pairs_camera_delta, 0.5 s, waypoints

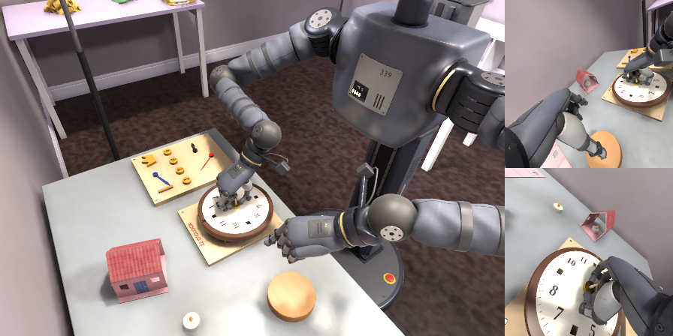R -47 106 910, -1 74 67, -85 34 -39, 9, tips 18 30 106, 18 63 108, 7 45 63, -10 42 56, -22 41 51. L 84 156 674, -16 55 82, 98 15 9, 64, tips 15 7 124, 15 -99 126, 6 -44 74, -10 -40 66, -22 -39 59. Base. Camera 726, 1 -74 -68

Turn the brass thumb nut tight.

R: position x=+0 y=-1 z=+1 rotation rx=+0.1 ry=+14.2 rz=+13.1 grip=+3 thumb thumb_x=+0 thumb_y=-3 thumb_z=+0 index index_x=+0 index_y=+3 index_z=+0 middle middle_x=+0 middle_y=+0 middle_z=+0 ring ring_x=+0 ring_y=-1 ring_z=+0 little little_x=+1 little_y=-1 little_z=+1 | L: position x=+0 y=+0 z=+0 grip=+1 thumb thumb_x=+0 thumb_y=+0 thumb_z=+0 index index_x=+0 index_y=-2 index_z=-1 middle middle_x=+0 middle_y=+0 middle_z=+0 ring ring_x=+0 ring_y=+0 ring_z=+0 little little_x=+0 little_y=+0 little_z=+0 | base forward=+0 left=+0 turn_left=+0.0
